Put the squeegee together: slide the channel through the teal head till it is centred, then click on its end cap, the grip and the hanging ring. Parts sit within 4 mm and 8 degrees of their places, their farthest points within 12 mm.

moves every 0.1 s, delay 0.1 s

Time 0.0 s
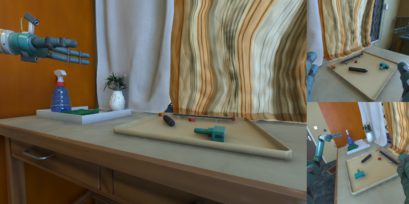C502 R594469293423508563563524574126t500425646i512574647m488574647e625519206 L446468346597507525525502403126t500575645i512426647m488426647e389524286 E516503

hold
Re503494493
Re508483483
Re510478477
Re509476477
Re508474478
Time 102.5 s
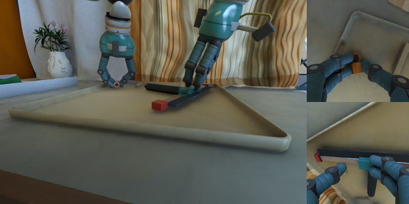C516 R527510330488592537438522424037t500473646i512526647m488527647e608467299 L471515355482591538598513514010t500512644i512484647m488485646e412457308 E500516

Li500525488
hold
Lm500524489
Li500526487
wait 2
L500499500
L500495500
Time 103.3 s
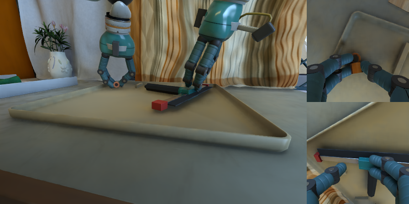C516 R527510330488592537438522424037t500473646i512526647m488526647e608467299 L471515355482591538598514514010t500512644i512484647m488485646e412457308 E500516

L501488501t500478489i500524488m500522490
L502482501500499500500t500484493i500520491m500518493
L506481500501495501500m500517493
L512484498502490502500
L521489497504484503500i500519491
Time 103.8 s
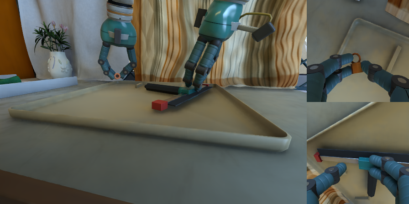C516 R527510330488592537438522424037t500473646i512526647m488526647e608467299 L474507354478590538597514521011t500513644i512485647m488485647e416453309 E500516

Rm500518503 L527495495506478504500e547488509
L531499494507476505500e555483507
L530502495506476505500e558483503
L524507496505481504500e548489500
L517511497503487503500t500484492m500516493e534494498
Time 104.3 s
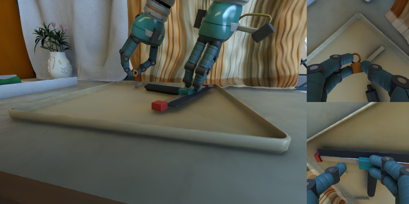C516 R527510330488592537438522424037t500473646i512526647m488526647e607467299 L488507351456583534579517559011t500513644i512485647m488485647e443447312 E500516

L509514498502493501500e518500499
L505516499
L502516500
L501514500
L501509500
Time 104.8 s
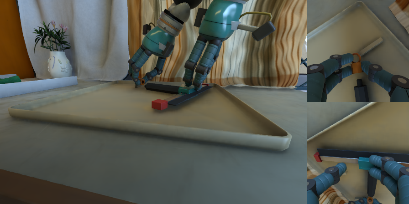C516 R527510330488592537438522424037t500473646i512526647m488526647e607467299 L491514350453582532575517564011t500513644i512485647m488486646e448449312 E500516

L501505500
hold
hold
hold
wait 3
L500502501
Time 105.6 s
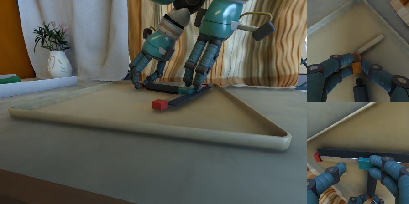C516 R527510330488592537438522424037t500473646i512526647m488526647e607467299 L491515350454582533575517564011t500513644i512485647m488486646e448449312 E500516

hold
Ri500499500
Rm500517503 Lt500481491i500522489m500519492
Lt500477488i500525487m500522490
L500501501499500499500t500476487i500526486m500523489
L500501501498500498500
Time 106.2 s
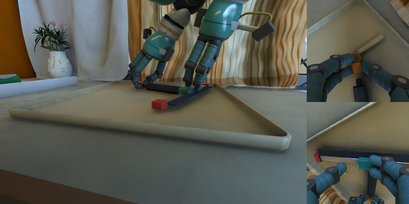C516 R527510330488592537438522424036t500473646i512526647m488526647e607467299 L491515350454583532575517564010t500513644i512485647m488486646e448449312 E500516

L501502500498500498500
Ri500501500 L502502499498500497500t500479489i500525487m500521490
L502502499498501497500t500476488i500527486m500523489
L503502498498501498500
L504502497
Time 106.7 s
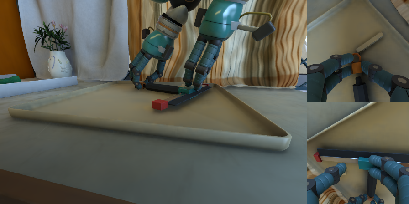C516 R527510330488592537438522424036t500473646i512526647m488526647e608467299 L492515350458585530576516563010t500513644i512485647m488486646e447449312 E500516

L504502497
L504502498
L503502498
hold
L502502499
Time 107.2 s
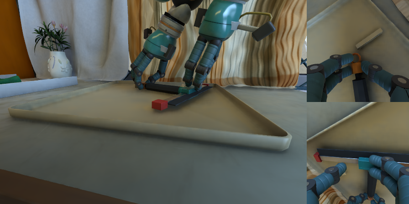C516 R527510330488592537438522424037t500473646i512526647m488526647e608467299 L493515349458586530576516563010t500513644i512485647m488486646e447449312 E500516

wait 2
R500509499501500497500
R500509499503500496500
R500508498505500493500 L502502499
R499507498507500491500m500517503 L503502499500500500500
R499507497508500491500 L503502498500500501500
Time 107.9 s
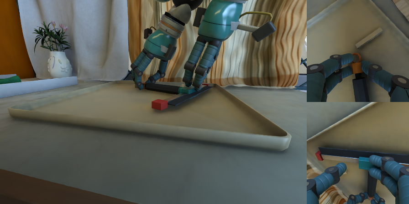C516 R527509330493590543440530426037t500473646i512526647m488526646e604467301 L493515349458586530576516563010t500513644i512485647m488486646e448450312 E500516

R500507498508500492500 L503502498501500501500
R500508498506500493500m500518503 L503502498
R500508499503500495500
L502502499500500501500
hold
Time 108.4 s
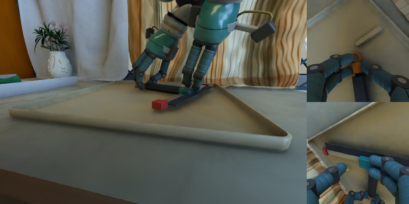C516 R526509329500585553443543430036t500473646i512526646m488525646e600467304 L494515348456585531576516563010t500513644i512485647m488486646e449450312 E500516

Ri500501500m500519503
hold
L501502500500500499500
Rm500520503 L502502500499500498500t500477488i500527485
L502502499498500497500
R501509501 L503502498497500496500
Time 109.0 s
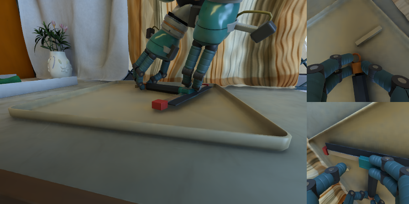C516 R526509329500585553443543430036t500473646i512526646m488525646e600467304 L494515348457585530576516563010t500513644i512485647m488486646e449450312 E500516

R500509502 L504502498497500496500
R499509502i500502501 L506503496497500497500
R498509503m500521503 L508503495
R497509504 L509503494498500498500
R497509505m500522504 L511503493
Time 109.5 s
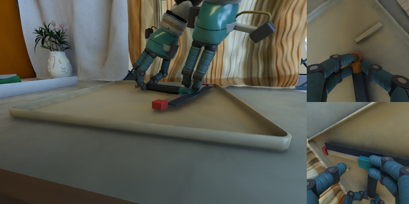C516 R526509329501585552443543430035t500473646i512525646m488524645e600467304 L495515347460587527576515563010t500513644i512485647m488486646e448450312 E500516

Rm500523504 L511503492t500474485i500524489
R497508505i500504501m500524504
L509503494
R498508504i500504502m500525504 L507503496
R499508503i500504502 L504503498
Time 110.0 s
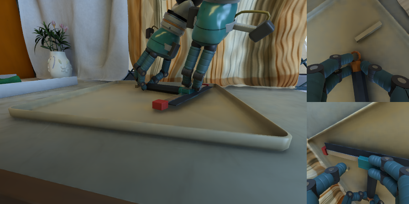C516 R526509329501586552444543429035t500473646i512525646m488524645e600467304 L496515347460588527576515564010t500512644i512484647m488485647e448450312 E500516

R501509502i500505502m500525504 L501503499
R501509501m500525504 L499503501499501499500
R502509500m500525504 L498504502
Rm500525504
L498503502
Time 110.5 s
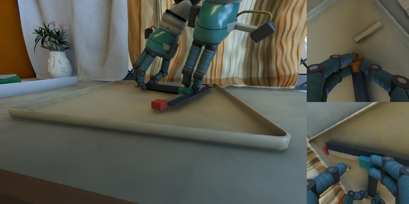C516 R526509329500585553443543430037t500473646i512528648m488526647e600467304 L495515347461588526576515563010t500512644i512485647m488485647e447450312 E500516

Ri500501500
Rm500525503
hold
Ri500500499
Lt500481490i500518492m500517492
Ri500499499 Lt500493497i500506498m500506498
Rm500526503 Lt500501500i500499500m500499500
Ri500499500 Lt500502500i500498500m500498500
Ri500499500 Lt500503500i500496500m500497500
Lm500497500
Lt500502500i500496500m500496500
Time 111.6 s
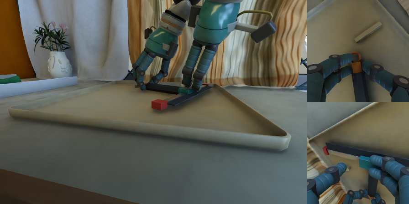C516 R526509329500585553443543431037t500473646i512527646m488526647e600467304 L495515347461588526576515563015t500516644i512482647m488484646e447450312 E500516

Li500498500
Lm500495501
L499500501
L500496501t500504500i500497500m500492501
Rm500527503 L500490501t500506501i500498500
L500485501m500498500
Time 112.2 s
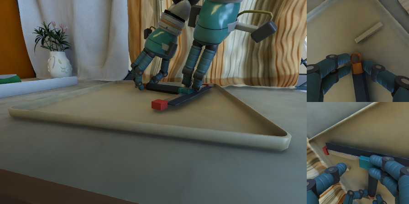C516 R526509329500585553443543430037t500473646i512527646m488526647e601467304 L495514347461588526576515563024t500519644i512478647m488477647e446449312 E500516

L500482501m500501500
L500480501t500506501i500495500m500498500
L498481499500502500500t500509501i500492500m500493500
L494484496499504500500
L486488488498509500500t500505500m500496500
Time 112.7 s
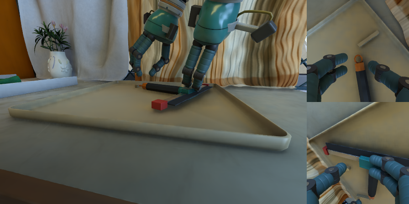C516 R526509329500585553443543430037t500473646i512526646m488526647e601467303 L494504347462588527578515561039t500528646i512473647m488472647e444444311 E500516

L478491481496515501500i500498500
Rm500527502 L472496472495521501500
L471499464494525501500
L477501457494527501500e459492489
L487501453494528501500e470491489
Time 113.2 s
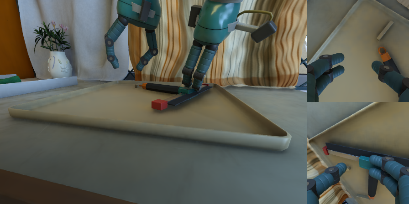C516 R526509329500585553443543430037t500473646i512526646m488526646e601467303 L482501332472590533594519529044t500531646i512470647m488470647e422439307 E500516

L500500453493528501500
Rm500527503 L512501455493527501500
L522501459494526501500
Rm500528503 L527502464494524501500
L524505473495519501500
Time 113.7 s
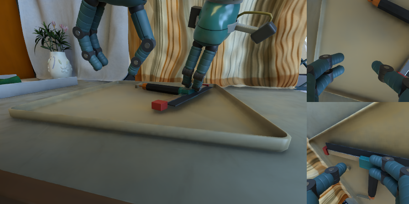C516 R527509329500585553443543431037t500473646i512526646m488526646e601467303 L486501308487593534595521477045t500532646i512470647m488470647e423437306 E500516

L518509483497514501500
L510509491498508500500
L504508497e504501501
L501505501
hold
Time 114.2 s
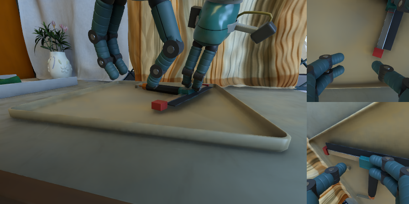C516 R526509329500585553443543431037t500473646i512526646m488526646e601467303 L493505300492594532589521460045t500532646i512470647m488470647e428438308 E500516

L500501501
hold
hold
L500503501
L499506501
L499511501
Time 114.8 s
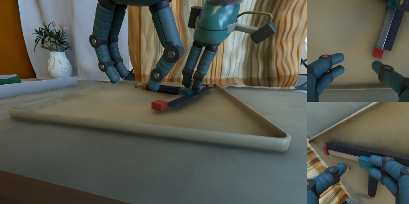C516 R527509329500585553443543431037t500473646i512526646m488526646e601467303 L493506300493594532589520460045t500532646i512470647m488470647e428439308 E500516

L499515501
L499516501500500501500
L499514501
L500511501
L500507501
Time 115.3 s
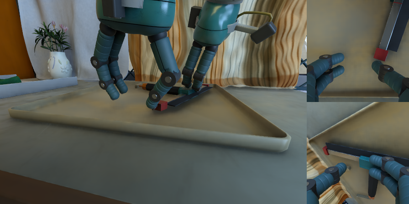C516 R526509329500585553443543431037t500473646i512526646m488526646e601467303 L492513301492594532589521460045t500532646i512470647m488470647e429444310 E500516

L501504502
L501502503
L502501503
L502501504
hold
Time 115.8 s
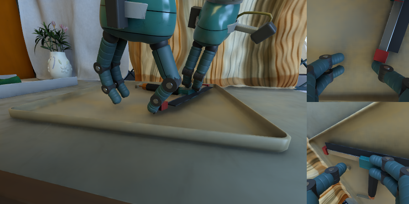C516 R527509329500585553443543431037t500473646i512526646m488526646e601467303 L493514302492594532589521460044t500531645i512470647m488470647e430445310 E500516

L501501502
Lt500501500
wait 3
L500500500
L499498500
R501508500 L499494500
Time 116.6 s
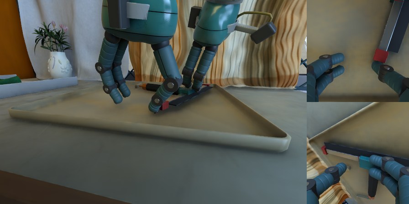C516 R527509329500585553443543431037t500473646i512526646m488526646e601467303 L493514302492594532589521460045t500532645i512470647m488470647e430444310 E500516

R501504500 L499488500
R501498500 L499482500499500499500
R502491499 L498476501497501495500
R505484499499499500500m500522501 L496472501496501492500e470489490
R511478500498499503500m500511500 L494472501495501489500e463492487
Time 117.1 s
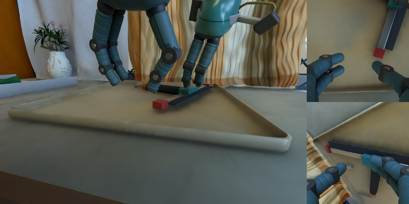C517 R528505329500586552443543430048t500473646i512526646m488549650e601464303 L492503301498596529590514459045t500532645i512470647m488470647e422439307 E500516

R517474501497498506500m500486499e527483479 L494473500494502487500e460497485
R522475501496498507500m500477498 L495480500495502489500
R523477501496498508500m500479497 L496488500497501493500
R519484501496498507500m500488498 L498495500498500497500
R513489501497499505500 L500499501499500499500
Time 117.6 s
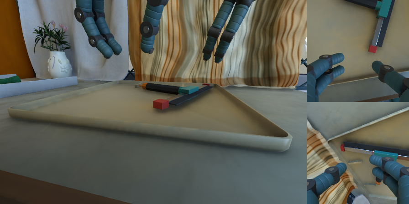C517 R538492329487588546441530425038t500473645i512526646m488528647e617457289 L490494301515597522590496457045t500532645i512470647m488470647e408439301 E500516

R506495500
hold
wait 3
L500500499
hold
hold
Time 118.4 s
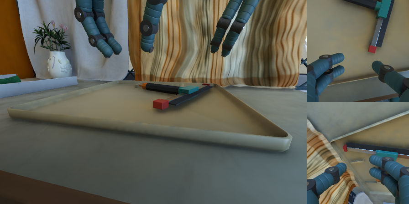C517 R539491329486588544441528425037t500473645i512526646m488527647e618457287 L490494301515597521590496457045t500532645i512470647m488470647e408439301 E500516

hold
hold
hold
hold
hold
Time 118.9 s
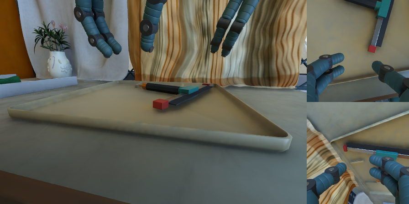C517 R539491329486588545441528425037t500473645i512526646m488527647e618457287 L490494301515597521590496456045t500532645i512470647m488470647e408439301 E500516

hold
hold
hold
hold
hold
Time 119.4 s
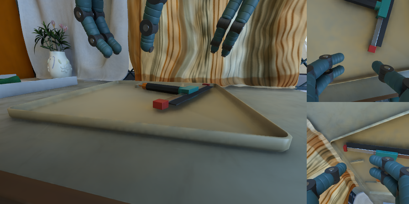C517 R539491329486588545441528425037t500473645i512526646m488527647e618457287 L490494301515597521590496456045t500532645i512470647m488470647e408439301 E500516

done
